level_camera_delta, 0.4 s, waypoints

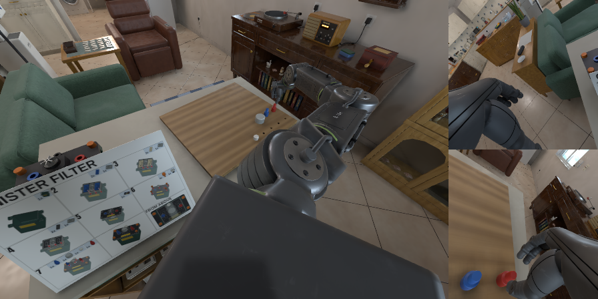R 255 488 707, -1 100 -1, -9 1 100, 33, tips 13 16 104, 19 62 105, 5 62 105, -8 34 55, -18 33 50. L -523 164 -83, 0 100 0, 89 0 -45, 81, tips 13 10 103, 18 -89 104, 3 -90 105, -11 -90 102, -24 -88 86. Base. Head -63 52. Camera 1408, 0 78 62, 100 0 0

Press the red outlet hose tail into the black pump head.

R509500508501504499501t500499500i500500500m500500500r500500500l500500500 L500500499500500500500 B500500500 E501500
